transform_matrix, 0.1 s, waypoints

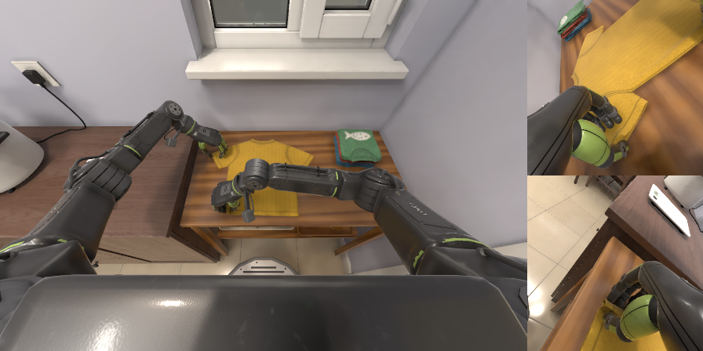R 326 122 15, 1 -1 -100, 0 100 -1, 15, tips 15 32 123, 21 62 125, 4 63 125, -12 59 122, -28 61 109. L 561 200 16, 0 -1 -100, -1 100 -1, 26, tips 15 -27 124, 21 -68 125, 4 -68 125, -12 -66 122, -28 -69 109. Base. Head 0 57. Camera 92 1 595, 54 0 -84, 0 -100 0
right matrix: -1.000 -0.002 0.008 0.326 -0.002 1.000 -0.007 0.122 -0.008 -0.007 -1.000 0.015; gripper: 0.015; thumb: 0.015 0.032 0.123; index: 0.021 0.062 0.125; middle: 0.004 0.063 0.125; ring: -0.012 0.059 0.122; little: -0.028 0.061 0.109
left matrix: -1.000 -0.012 0.000 0.561 -0.012 1.000 -0.006 0.200 0.000 -0.006 -1.000 0.016; gripper: 0.026; thumb: 0.015 -0.027 0.124; index: 0.021 -0.068 0.125; middle: 0.004 -0.068 0.125; ring: -0.012 -0.066 0.122; little: -0.028 -0.069 0.109
base: 0.000 0.000 0.000
head: 0.001 1.002

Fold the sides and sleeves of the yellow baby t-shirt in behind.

right matrix: -1.000 -0.007 0.014 0.326 -0.007 1.000 -0.002 0.121 -0.014 -0.002 -1.000 0.014; gripper: 0.000; thumb: 0.017 0.046 0.119; index: 0.021 0.054 0.122; middle: 0.004 0.059 0.124
left matrix: -1.000 -0.020 -0.003 0.561 -0.020 1.000 -0.006 0.199 0.003 -0.006 -1.000 0.014; gripper: 0.010; thumb: 0.017 -0.042 0.120; index: 0.021 -0.060 0.123; middle: 0.004 -0.065 0.124; ring: -0.012 -0.064 0.122; little: -0.028 -0.067 0.109
